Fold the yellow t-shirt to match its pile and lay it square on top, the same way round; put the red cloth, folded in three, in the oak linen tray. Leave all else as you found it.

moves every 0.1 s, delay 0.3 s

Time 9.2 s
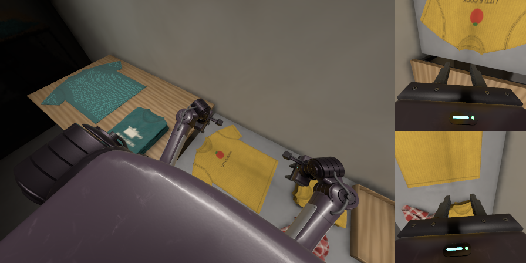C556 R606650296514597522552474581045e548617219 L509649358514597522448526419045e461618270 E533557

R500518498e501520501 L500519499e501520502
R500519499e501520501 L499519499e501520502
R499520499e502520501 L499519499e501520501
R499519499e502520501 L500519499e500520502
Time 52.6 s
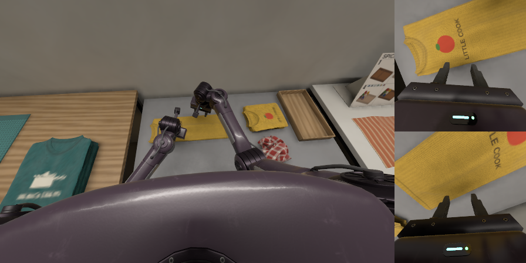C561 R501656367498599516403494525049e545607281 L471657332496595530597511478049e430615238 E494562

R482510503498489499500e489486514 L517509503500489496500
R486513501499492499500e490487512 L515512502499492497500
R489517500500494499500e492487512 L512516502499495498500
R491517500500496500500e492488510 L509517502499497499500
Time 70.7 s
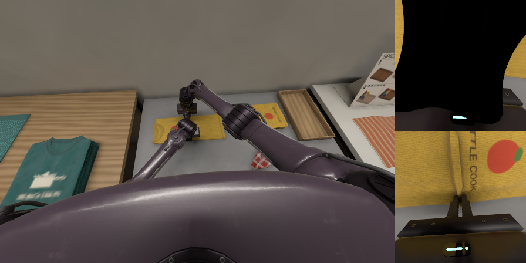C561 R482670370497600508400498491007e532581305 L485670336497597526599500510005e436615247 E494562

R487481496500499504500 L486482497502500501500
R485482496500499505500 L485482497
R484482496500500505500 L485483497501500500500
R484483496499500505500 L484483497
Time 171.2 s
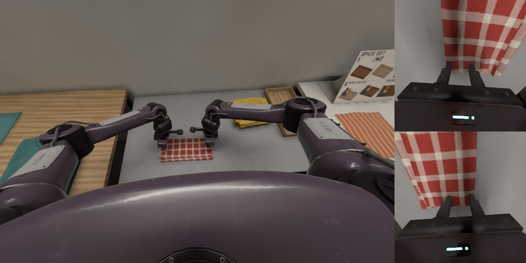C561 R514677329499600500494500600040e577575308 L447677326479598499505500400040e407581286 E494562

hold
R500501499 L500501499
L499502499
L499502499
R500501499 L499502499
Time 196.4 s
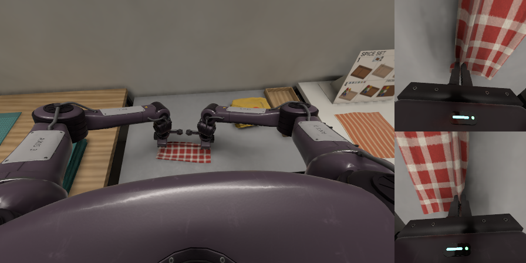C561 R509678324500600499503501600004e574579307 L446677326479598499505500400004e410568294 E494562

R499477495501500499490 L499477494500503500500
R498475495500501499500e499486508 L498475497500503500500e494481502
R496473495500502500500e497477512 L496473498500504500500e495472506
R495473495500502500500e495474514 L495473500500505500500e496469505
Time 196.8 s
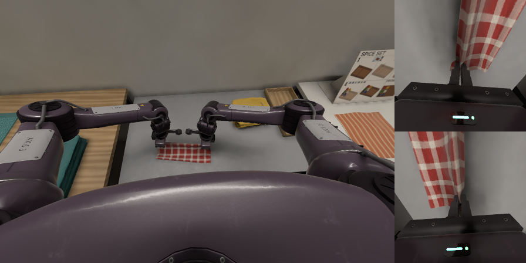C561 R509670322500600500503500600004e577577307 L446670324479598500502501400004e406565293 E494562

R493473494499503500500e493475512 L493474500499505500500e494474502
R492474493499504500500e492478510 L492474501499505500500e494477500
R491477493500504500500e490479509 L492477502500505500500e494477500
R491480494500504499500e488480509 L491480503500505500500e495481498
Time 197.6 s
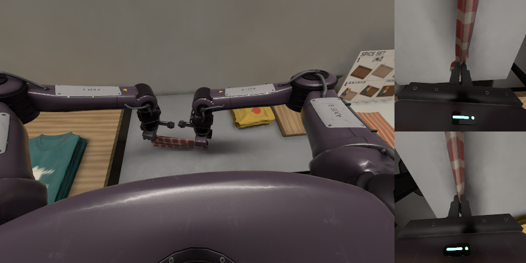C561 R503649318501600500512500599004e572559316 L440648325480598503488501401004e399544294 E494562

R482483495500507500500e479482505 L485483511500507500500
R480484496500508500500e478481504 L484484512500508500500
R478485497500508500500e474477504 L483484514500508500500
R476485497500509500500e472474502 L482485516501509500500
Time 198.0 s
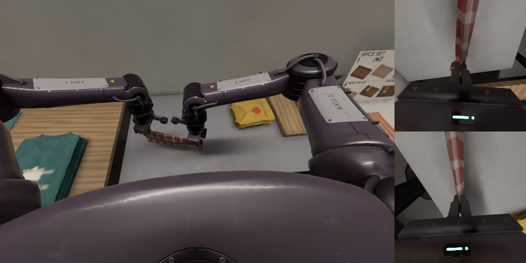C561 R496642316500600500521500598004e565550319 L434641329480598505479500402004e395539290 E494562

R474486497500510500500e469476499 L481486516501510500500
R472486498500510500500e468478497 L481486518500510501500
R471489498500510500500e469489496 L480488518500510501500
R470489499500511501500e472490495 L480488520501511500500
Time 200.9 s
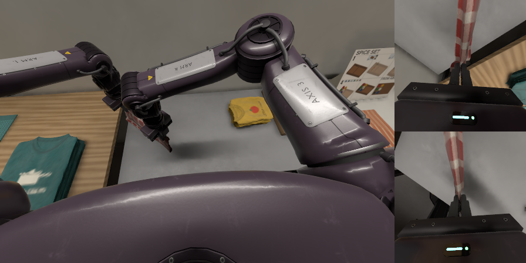C561 R461628314501600499560500580004e529532315 L410627351484598513441501420004e388531282 E494562

B500500438
B500500432
B500500428
B500500426
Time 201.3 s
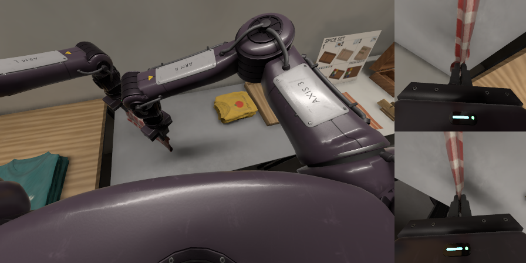C561 R461628314500600499560501580004e527532315 L410627351484598513441500420004e387531280 E494562

B500500424
L501499499 B500500424
B500500426
B500500430
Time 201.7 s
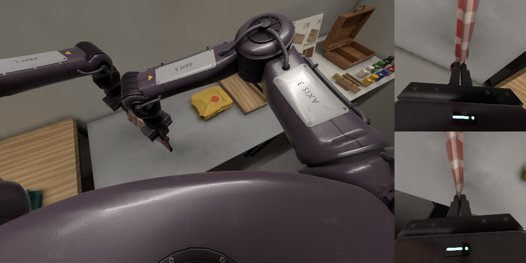C561 R461628314500600499560501580004e527532315 L410627351484598512441500420003e387531279 E494562

B500500435
L501499498501501500500 B500500441
B500500449
B500500458
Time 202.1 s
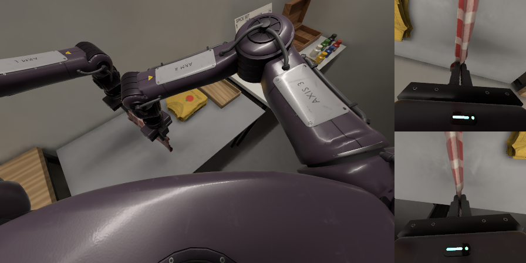C561 R460628314500600499560501580004e527532315 L410627351484598512441500420003e387531280 E494562

L500499499500500500500 B500500467
B500500478
B500500489
B502499497
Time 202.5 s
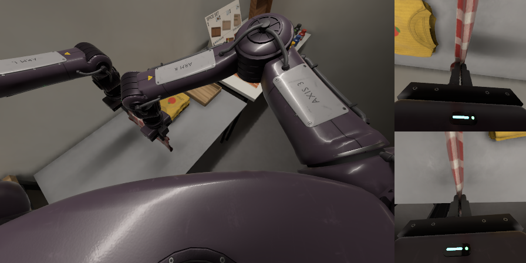C561 R460628314500600499560501580004e528532315 L410627351484598513440501420003e387531281 E494562

B505497501
R502500500 B510494501
B516492500
B522489499
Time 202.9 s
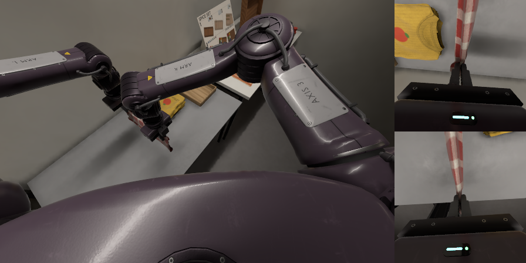C561 R460628314500600499560500580004e529532315 L410627351484598513440501420003e388531283 E494562

B526486499
B530484500
B534482500
B538480500
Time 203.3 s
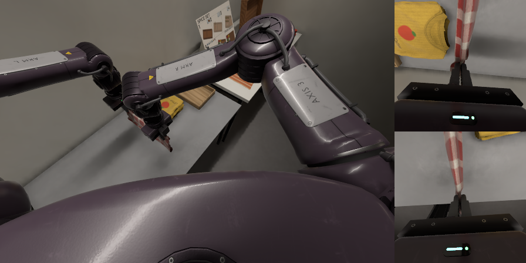C561 R461628315500600499560500580004e529532314 L410627352484598513440501420003e388532282 E494562

B541478500
B543477499
B546476499
B547475500
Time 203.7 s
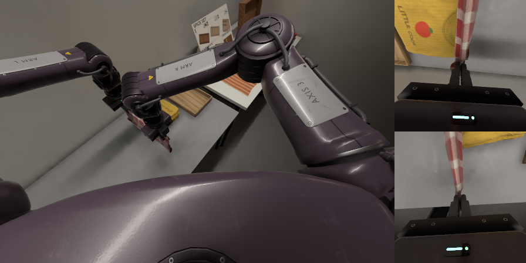C561 R461628314500600499560500580004e529532313 L410627352484598513440501420003e388532281 E494562

B548475500
B548475499
B548475499
B547475500
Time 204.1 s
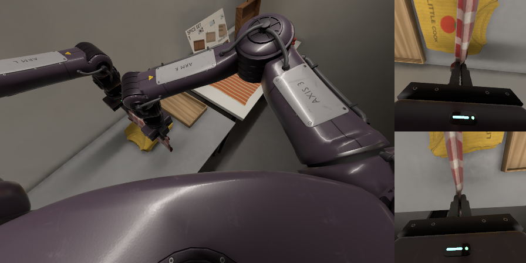C561 R461628314500600499560501580004e528532312 L410627351484598513440501420003e387531280 E494562

B546476500
B544477499
B541478499
B538480500
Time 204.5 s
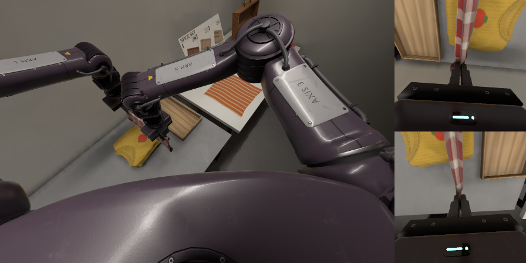C561 R461628314500600499560501580004e529532314 L410627351484598513440501420003e388531282 E494562

B535482500
B530484500
B526486500
B522488500
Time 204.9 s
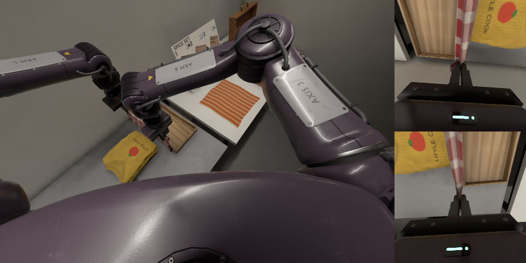C561 R460628313500600499560501580004e528532312 L410627351484598513440501420003e387531280 E494562

B517491500
B511494500
B506497499
hold
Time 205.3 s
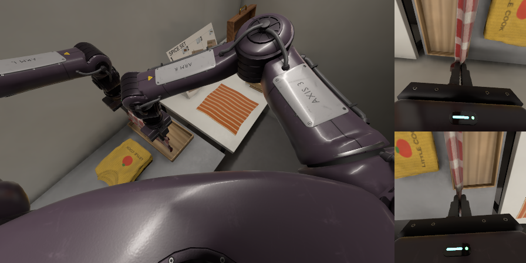C561 R460628313500600499560501580004e529532313 L410627351484598513440501420003e387531280 E494562

hold
hold
hold
hold
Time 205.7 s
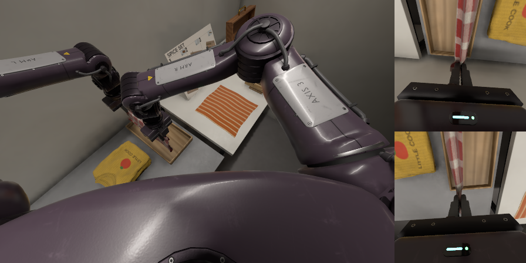C561 R460628313500600499560500580004e529532314 L410627351484598513440501420003e388531282 E494562

hold
hold
hold
hold
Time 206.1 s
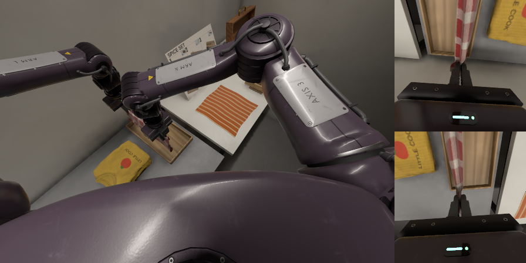C561 R461628314500600499560501580004e529532315 L410627351484598513440501420003e388531282 E494562

hold
R501499499
hold
hold
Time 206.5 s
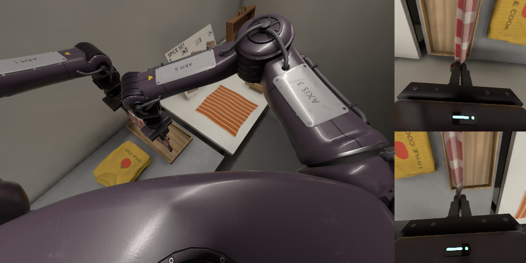C561 R461628314500600499560500580004e529532315 L410627351484598513440501420003e388531282 E494562

hold
R501500499 L500500498
R501502499 L500501498
R500504498 L500504499
R499506498 L499506499
R498509499 L498508499
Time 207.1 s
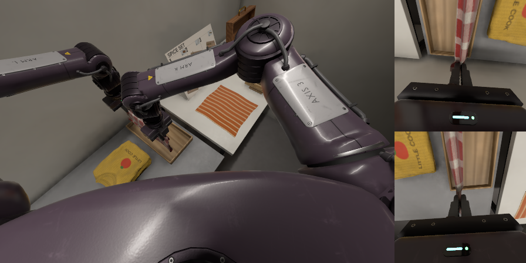C561 R460628314500600499560500580004e529532315 L410627351484598513440501420003e388532282 E494562

R497511499501499500500 L498511499
R498514499 L498514498500499500500
R498517500 L498516499
R498518500500500501500 L498517499
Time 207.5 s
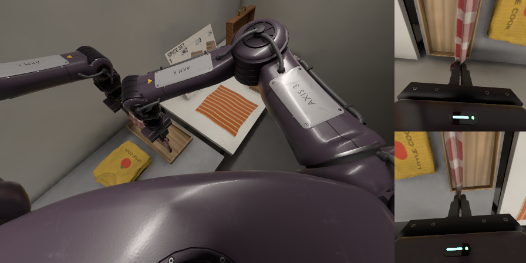C561 R459631314501600499560501580004e528534314 L409630351484598513440501420003e388533283 E494562

R499519499 L499518499500499501500
R500519499 L500519499
R501520500501499500500 L501519499
R502520500 L501520499
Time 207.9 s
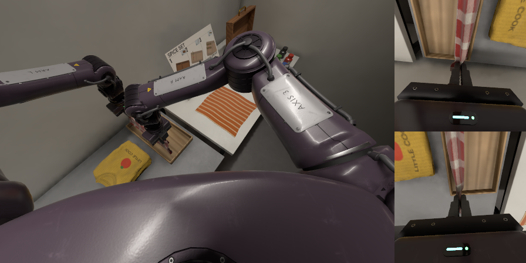C561 R458639314500600500559500581004e525538314 L408638351484598513441501419003e389536284 E494562

R503519501e496509497 L501520500
R504518503 L502519500
R506516506 L503517501
R509514508 L505516505
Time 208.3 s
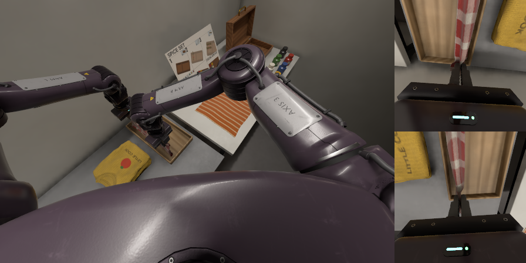C561 R458648314501600500558500582004e523544313 L408647351483598512442500419003e390541286 E494562

R511513512 L508514509
R511513512 L510513510
R511514511e508517501 L511512511
R510514510e507517501 L510513511e521511513
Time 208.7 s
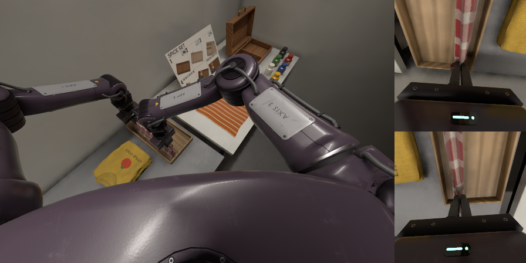C561 R460657317501600500558499581004e523548312 L409656353483598512442500419003e394546289 E494562

R510515510 L509514510
R509515509 L509514510
R508515508 L508515508
R508514508e504517497 L508514508
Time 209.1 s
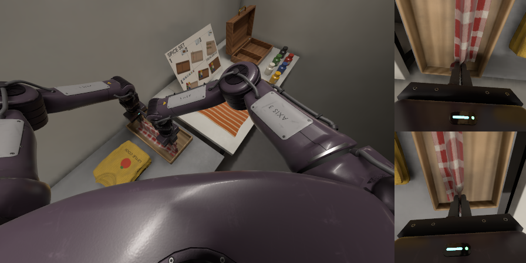C561 R464662322500600500558500581004e526553313 L412662358483598512442500419003e401550294 E494562

R508513508 L508513507
R508512507 L507511506
R506510506 L505509505
R505507504 L504506504
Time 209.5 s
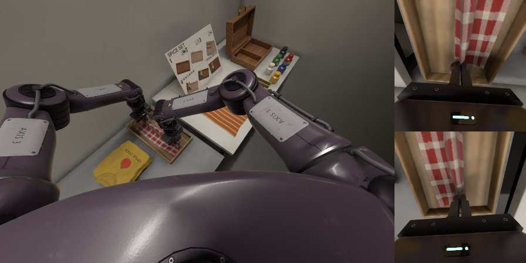C561 R467670327500600500558500582004e528559312 L416670363483598512442500419003e408556297 E494562

R504505503 L504505502
R503503502 L503503502
R503502501
L502500499
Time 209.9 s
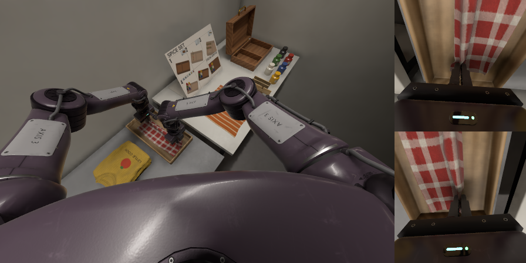C561 R469675330500600500558500582004e528562311 L418674365483598512442500419003e414561299 E494562

hold
hold
hold
hold
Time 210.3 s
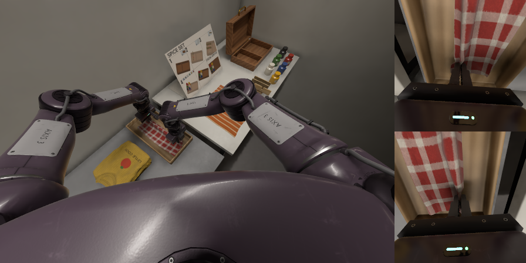C561 R470676331500600500558500581004e528563311 L418675366483598512442500419003e416562299 E494562

hold
L500500499
hold
R501500499
hold
R501500499500500500510 L501499498500500500511
hold
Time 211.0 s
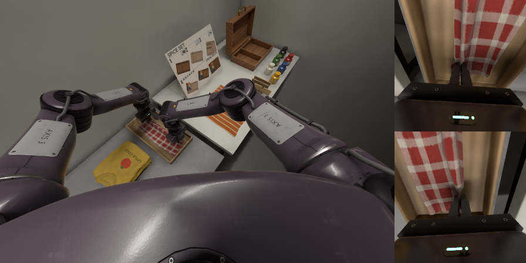C561 R470676331500600500558500581004e528563311 L418676366483598512442500419003e416562299 E494562

hold
hold
hold
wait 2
L500499499
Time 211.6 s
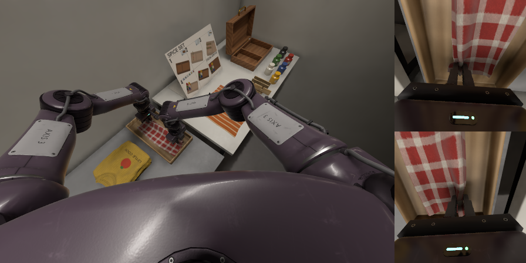C561 R470676331500600500558500582014e528563311 L419676366483598512442500419009e416562299 E494562

hold
hold
L501499498
L501500498
hold
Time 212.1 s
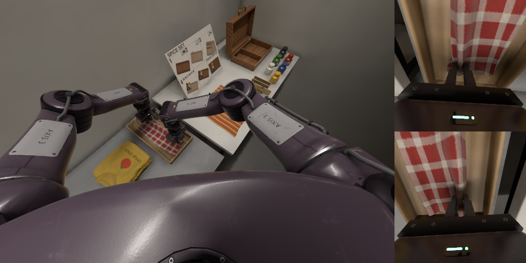C561 R470676331500600500558500581014e528563311 L418676366483598512442500419014e416562299 E494562

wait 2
L501499499
L501500499
hold
L500500498
